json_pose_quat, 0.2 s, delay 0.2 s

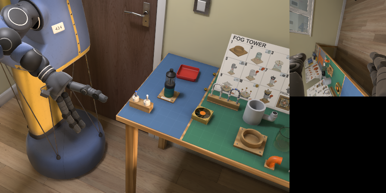R 682 -460 305, 86 5 -50, -49 -18 -85, 152, tips 0 -92 177, 15 90 178, -15 90 178. Base. Camera 1231 -1043 1059, -38 66 -65, 85 53 4
{"arm": {"position": [0.682, -0.460, 0.305], "rotation": [0.333, -0.674, 0.546, -0.370], "gripper": 0.152, "thumb": [0.000, -0.092, 0.177], "index": [0.015, 0.090, 0.178], "middle": [-0.015, 0.090, 0.178]}, "base": [0.000, 0.000, 0.000]}

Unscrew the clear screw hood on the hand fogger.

{"arm": {"position": [0.685, -0.413, 0.313], "rotation": [0.364, -0.687, 0.532, -0.334]}}
